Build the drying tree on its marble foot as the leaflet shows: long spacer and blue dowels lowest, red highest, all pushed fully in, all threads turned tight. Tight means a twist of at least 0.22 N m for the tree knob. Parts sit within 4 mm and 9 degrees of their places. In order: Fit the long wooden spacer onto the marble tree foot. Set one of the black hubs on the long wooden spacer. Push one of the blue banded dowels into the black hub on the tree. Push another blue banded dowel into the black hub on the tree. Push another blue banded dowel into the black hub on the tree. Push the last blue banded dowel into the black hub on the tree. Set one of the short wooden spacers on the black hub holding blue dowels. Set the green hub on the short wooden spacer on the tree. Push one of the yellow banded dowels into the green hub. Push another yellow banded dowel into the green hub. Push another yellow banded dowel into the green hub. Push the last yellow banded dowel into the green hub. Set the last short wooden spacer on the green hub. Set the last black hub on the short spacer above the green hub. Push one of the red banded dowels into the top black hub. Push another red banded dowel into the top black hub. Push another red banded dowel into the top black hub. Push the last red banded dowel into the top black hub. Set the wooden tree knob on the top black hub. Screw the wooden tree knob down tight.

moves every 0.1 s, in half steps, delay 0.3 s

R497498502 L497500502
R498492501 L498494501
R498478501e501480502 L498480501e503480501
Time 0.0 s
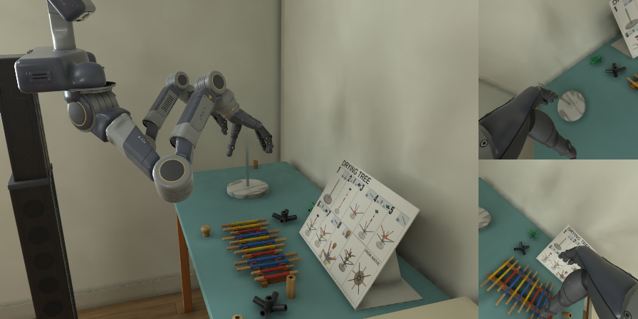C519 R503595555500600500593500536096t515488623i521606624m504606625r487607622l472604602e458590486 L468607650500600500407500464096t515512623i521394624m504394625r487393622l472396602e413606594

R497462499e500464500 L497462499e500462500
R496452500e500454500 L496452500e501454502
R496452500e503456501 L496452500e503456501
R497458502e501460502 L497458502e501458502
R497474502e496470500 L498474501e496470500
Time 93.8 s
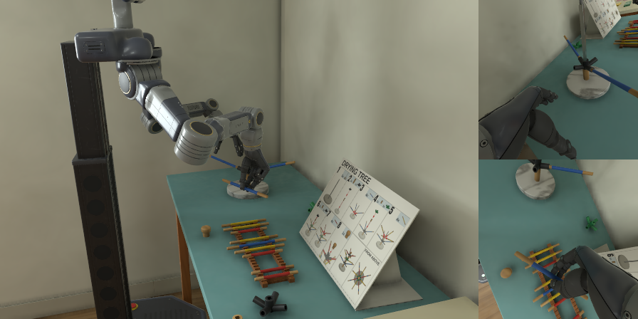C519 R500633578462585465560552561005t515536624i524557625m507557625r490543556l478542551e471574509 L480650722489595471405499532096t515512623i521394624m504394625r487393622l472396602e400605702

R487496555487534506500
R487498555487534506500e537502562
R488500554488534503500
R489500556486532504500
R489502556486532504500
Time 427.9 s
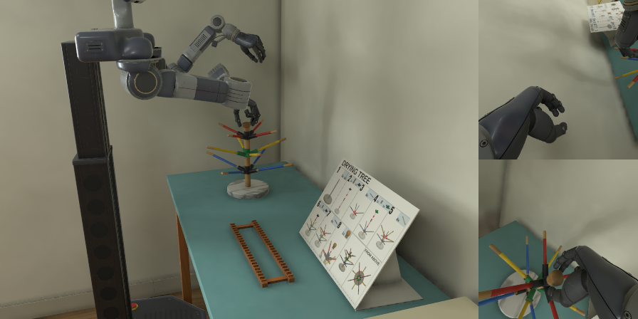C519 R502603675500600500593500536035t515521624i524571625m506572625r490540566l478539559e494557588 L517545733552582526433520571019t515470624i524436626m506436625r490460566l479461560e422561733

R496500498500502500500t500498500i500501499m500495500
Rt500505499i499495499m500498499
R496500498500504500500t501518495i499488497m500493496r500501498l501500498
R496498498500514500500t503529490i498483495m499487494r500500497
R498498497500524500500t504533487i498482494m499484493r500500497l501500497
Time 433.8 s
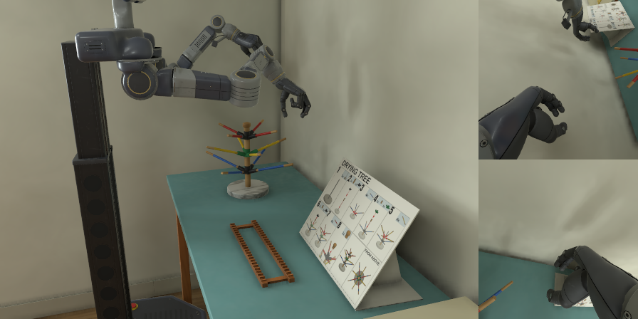C519 R547586635500600500599500488046t515516624i524577625m506578625r490540566l479539559e501550562 L517545733552582526433520571019t515470624i524436626m506436625r490460566l479461560e422561733

hold
hold
hold
hold
hold
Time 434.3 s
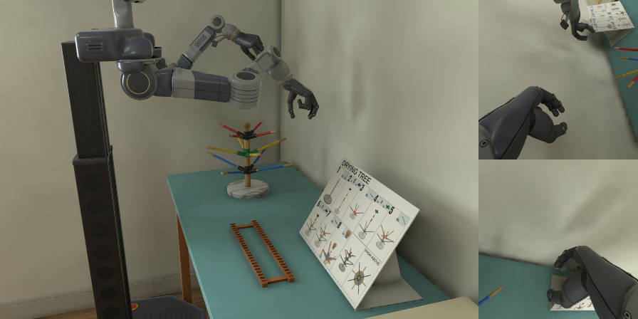C519 R553586629500600500599500488046t515516624i524577625m506578625r490540566l479539559e501550559 L517545734552582526433520571019t515470624i524436626m506436625r490460566l479461560e422561733

hold
hold
hold
hold
hold
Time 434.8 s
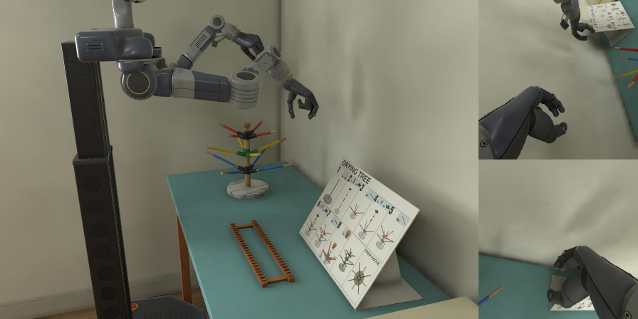C519 R553586629500600500599500488046t515516624i524577625m506578625r490540566l479539559e501550559 L517545733552582526433520571019t515470624i524436626m506436625r490460566l479461560e422561733

hold
hold
hold
hold
hold
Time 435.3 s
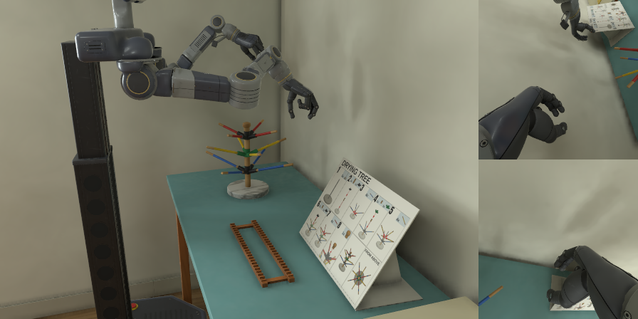C519 R553586629500600500599500488046t515516624i524577625m506578625r490540566l479539559e501550559 L517545733552582526433520571019t515470624i524436626m506436625r490460566l479461560e422561733

done
